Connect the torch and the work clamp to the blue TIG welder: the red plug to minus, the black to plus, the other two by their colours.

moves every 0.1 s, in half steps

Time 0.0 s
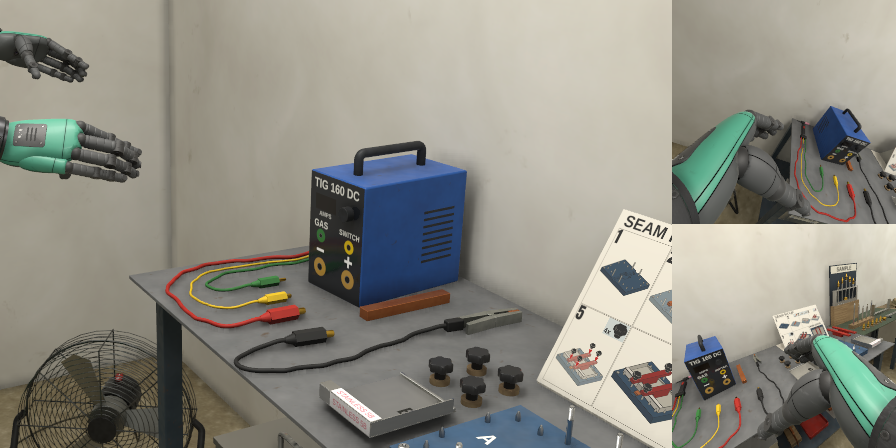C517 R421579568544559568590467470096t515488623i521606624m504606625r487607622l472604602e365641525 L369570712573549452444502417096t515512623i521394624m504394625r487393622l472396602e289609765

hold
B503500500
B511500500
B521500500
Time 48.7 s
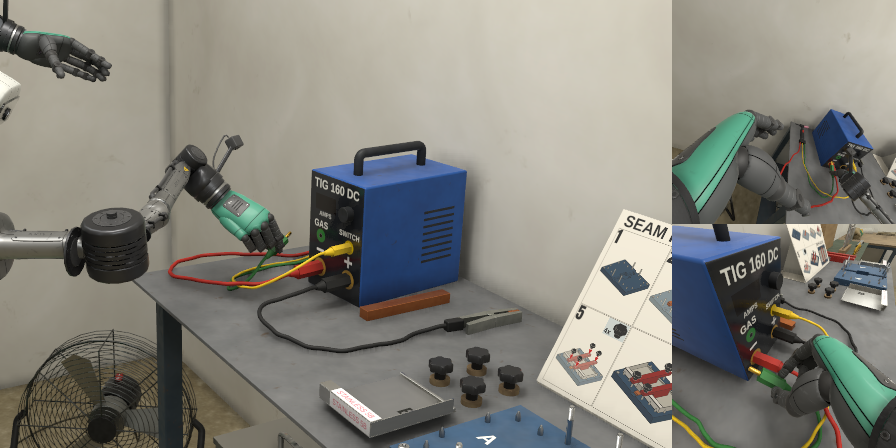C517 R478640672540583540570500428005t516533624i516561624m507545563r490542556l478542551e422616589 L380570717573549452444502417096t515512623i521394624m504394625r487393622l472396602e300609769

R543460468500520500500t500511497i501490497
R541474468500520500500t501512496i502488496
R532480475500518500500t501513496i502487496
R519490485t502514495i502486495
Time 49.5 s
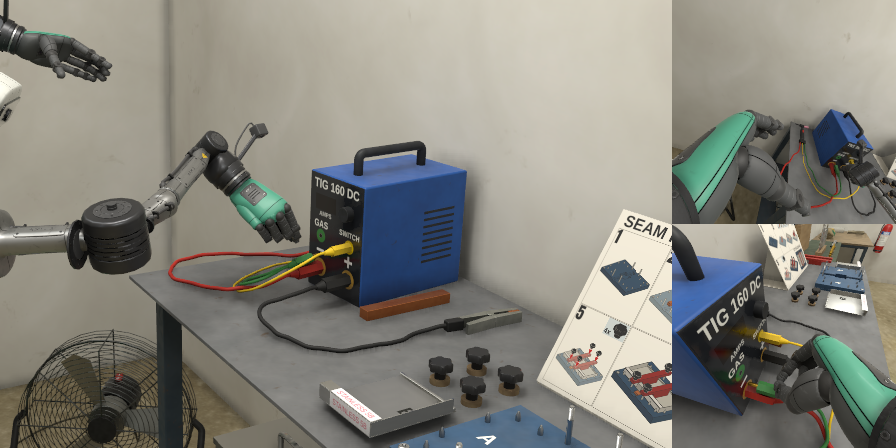C517 R486635666545583534559501419000t516541622i517554623m507545562r490543556l478542551e422613592 L380570717573549452444502417096t515512623i521394624m504394625r487393622l472396602e300609769

Rt499493503i499507503m499499512r500497510l501497509
Rt499494502i499506502
Rt500502500i500498500m499499508r500499507l501498506
Rt499495501i499503501m500500502r500500502l500500502
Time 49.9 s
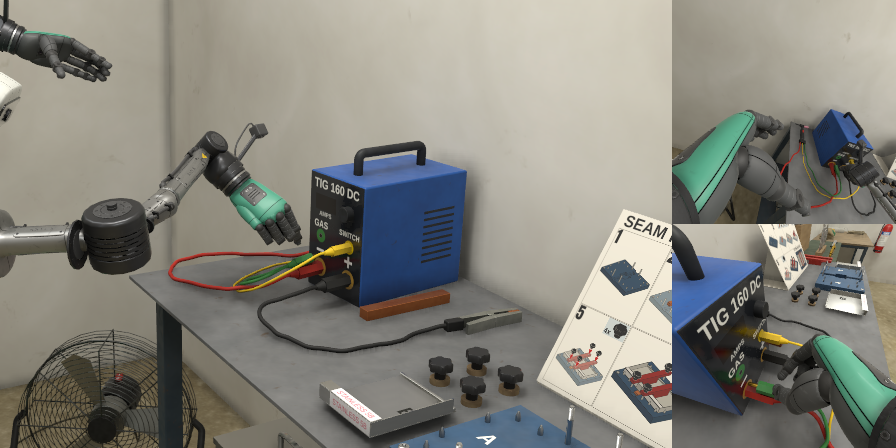C517 R486635666545583534559501419000t515538623i516556624m506543573r490540565l479539559e422613592 L380570717573549452444502417096t515512623i521394624m504394625r487393622l472396602e300609769

R500504500500498498500t500490501i499509501m500500501r500500501
R502512500503496496500t500485501i499514501
R504518501505494497500
R506518501505494495500t500495500
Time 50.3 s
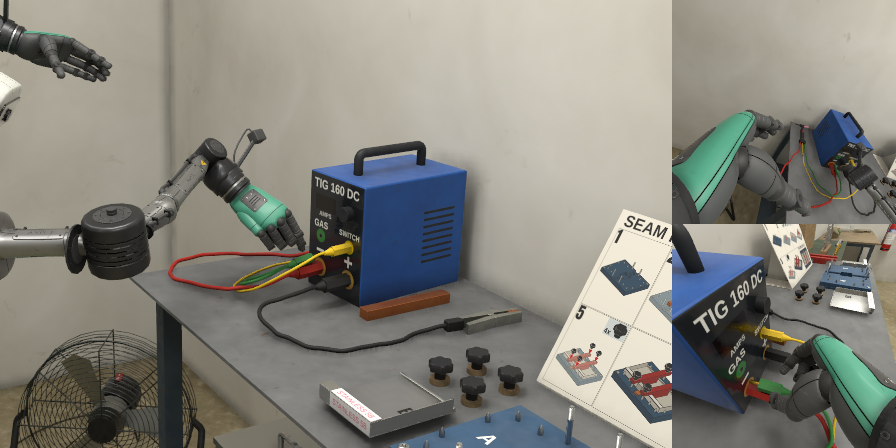C517 R487638666546581537562501421017t515524624i515569625m506544574r490540566l478539560e422615590 L380570717573549452444502417096t515512623i521394624m504394625r487393622l472396602e300609769

R506518501503494494500
R504518503503494494500
R504520503
R502522500
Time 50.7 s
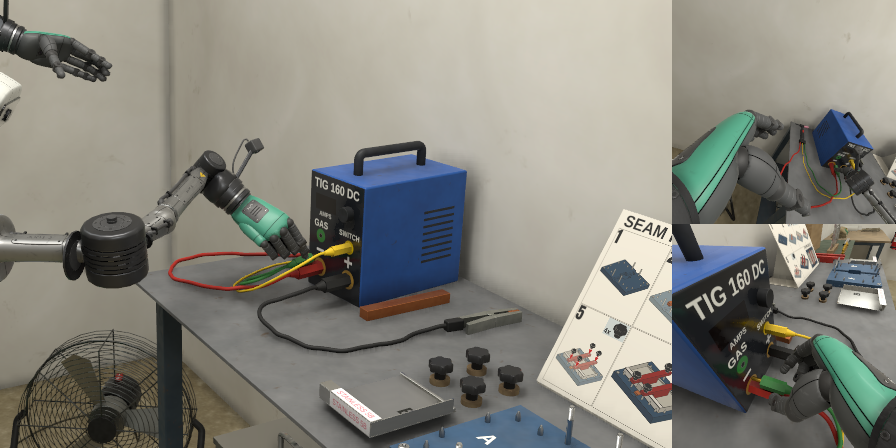C517 R488641667547579540564500423018t515523624i515570625m506543574r490540566l478539560e422617588 L380570717573549452444502417096t515512623i521394624m504394625r487393622l472396602e300609769

R502526500
R502524500
R502516500
R500506500
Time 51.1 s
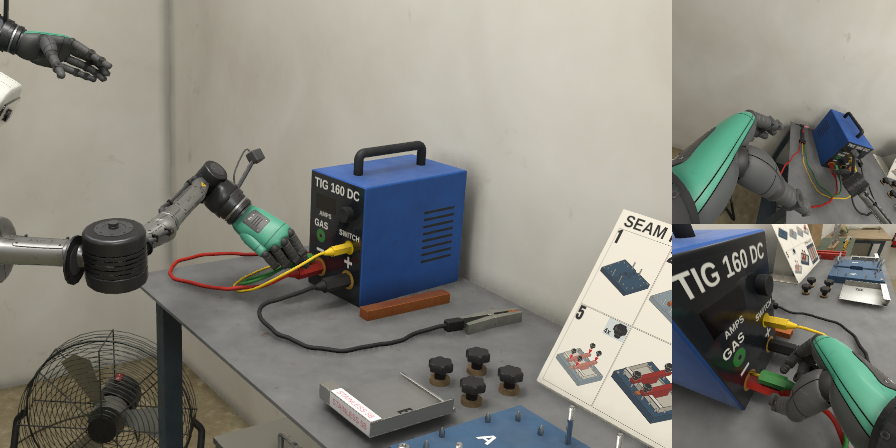C517 R489646667547579539564500423018t515523624i515570625m506543574r490540566l478539560e422620588 L380570717573549452444502417096t515512623i521394624m504394625r487393622l472396602e300609769

hold
R498500500
Rt500501500
Rt500507500i500494500
Rt500512500i501489500
Ri501489500
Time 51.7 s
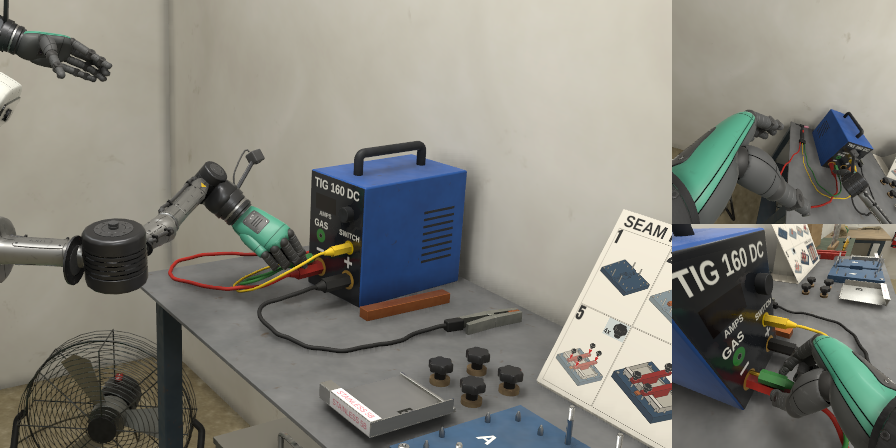C517 R488647667547579539564500423007t515531624i516563626m506543574r490540566l478539560e422620588 L380570717573549452444502417096t515512623i521394624m504394625r487393622l472396602e300609769

Rt500504499i500496499
Rt501509497i501492497m500500497r500500498l501501498
Rt501515494i502486494r500500497
Rt501516495i502485495m500500497l501500497
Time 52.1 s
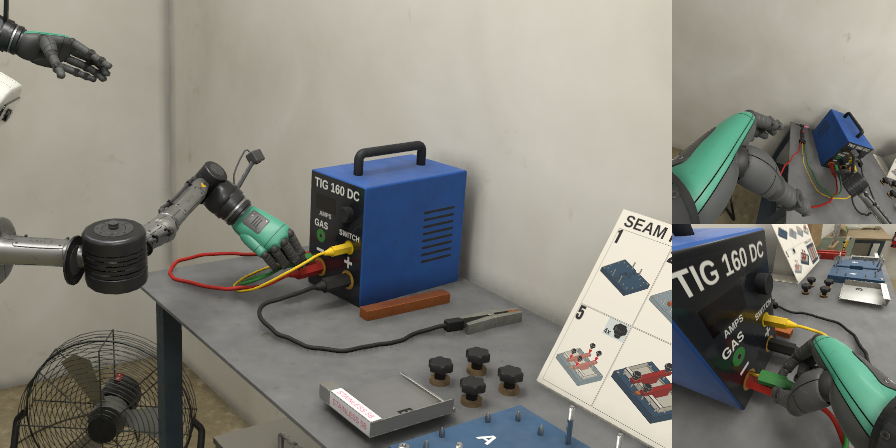C517 R489647667547579539564500423004t515534624i516561625m506544572r490540564l479540558e422620588 L380570717573549452444502417096t515512623i521394624m504394625r487393622l472396602e300609769

Rm500500497r500500497l501500497
Rm500500497r500500497
Rt502515495m500500497l500500498
Rm500500497r500500497l500500498
R500498500
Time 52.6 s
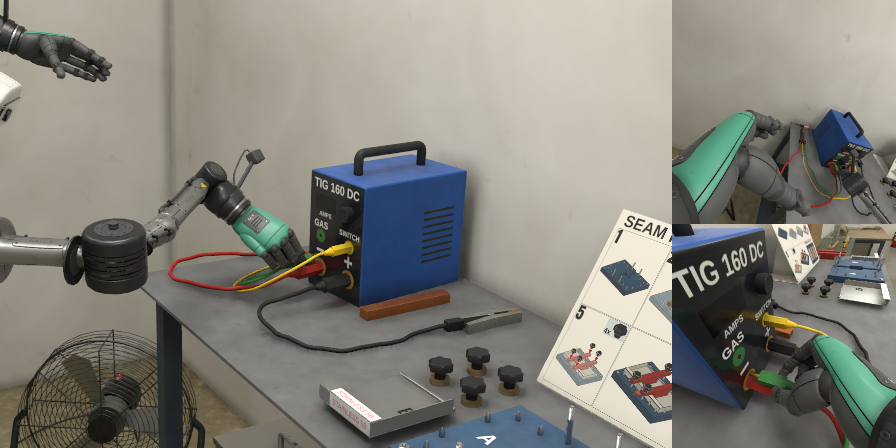C517 R489647667547579539564500423004t515534624i516561625m506544568r490540560l479540555e422620588 L380570717573549452444502417096t515512623i521394624m504394625r487393622l472396602e300609769

R498476500498502502500m500500497r500501497l500501498
R494446497495508507500e501466520
R492438497492512513500m500500497r500501498l500501498
R492450497490514515500
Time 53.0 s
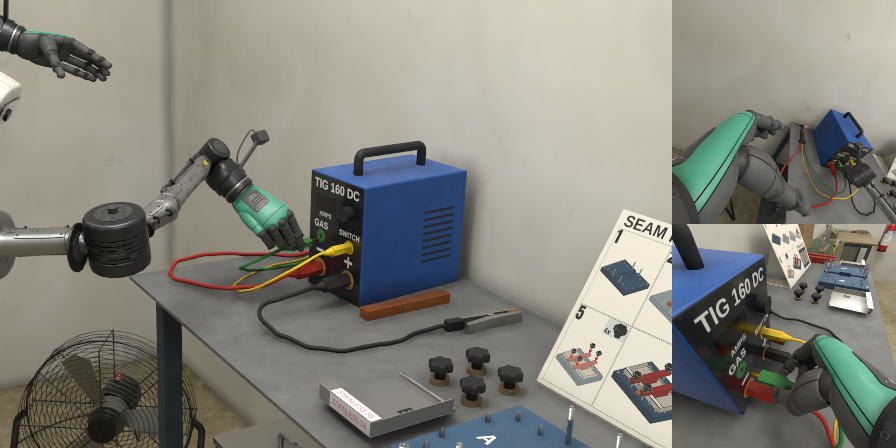C517 R487637666544583533559501419004t515534624i516561625m506544564r490541557l478541552e422614591 L380570717573549452444502417096t515512623i521394624m504394625r487393622l472396602e300609769

R494474497490510511500
Rm500501498r500501499l500501499
hold
hold
